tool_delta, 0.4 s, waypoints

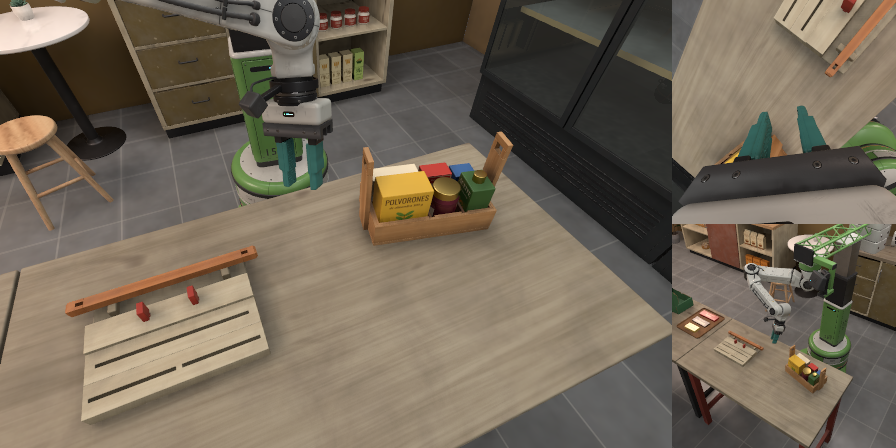R -58 382 436, 3 94 -34, -93 15 33, 37. Base. Camera 571, -1 75 66, 100 1 0

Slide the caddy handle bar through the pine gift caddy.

R516546541474508544500
